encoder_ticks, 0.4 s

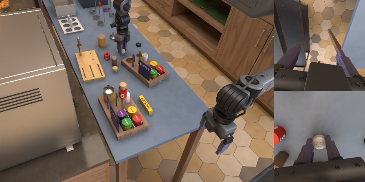R joints 53 66 -114 80 -30 -6 -18, 299 -508 28, 0 -1 -100, -84 -54 0, 33. L joints -29 -5 10 129 4 -99 -15, 255 298 179, 0 0 -100, 0 -100 0, 94. Torso joints 628. Base. Camera 698 591 851, -30 -64 -71, -92 38 5
2648,2799,747,2962,1708,1977,1844,33,1715,1988,2167,3514,2089,920,1875,94,628,0,0,2048

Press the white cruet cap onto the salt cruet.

2688,2915,771,3235,1629,1826,1908,0,1715,1988,2167,3514,2088,920,1875,94,628,0,0,2048
